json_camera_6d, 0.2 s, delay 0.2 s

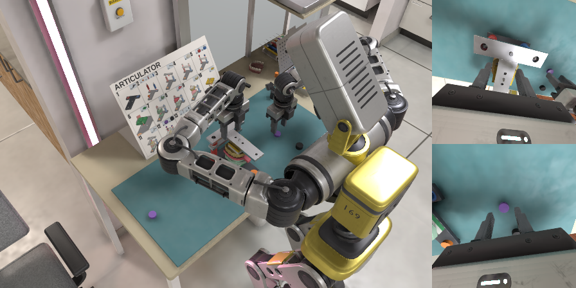R 234 -65 1453, 1 64 77, 75 -52 42, 44. L 50 -44 1300, 0 64 77, 74 -52 43, 52. Base. Camera 1138, -1 -64 -77
{"right": {"position": [0.234, -0.065, 1.453], "rotation": [-0.665, -0.569, 0.484, 0.747, -0.516, 0.419], "gripper": 0.044}, "left": {"position": [0.050, -0.044, 1.300], "rotation": [-0.669, -0.568, 0.479, 0.743, -0.515, 0.427], "gripper": 0.052}, "base": [0.000, 0.000, 0.000]}

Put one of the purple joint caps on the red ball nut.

{"right": {"position": [0.233, -0.065, 1.452], "rotation": [-0.665, -0.569, 0.484, 0.747, -0.516, 0.419], "gripper": 0.044}, "left": {"position": [0.013, -0.023, 1.273], "rotation": [-0.670, -0.567, 0.480, 0.743, -0.516, 0.427], "gripper": 0.044}, "base": [0.000, 0.000, 0.000]}
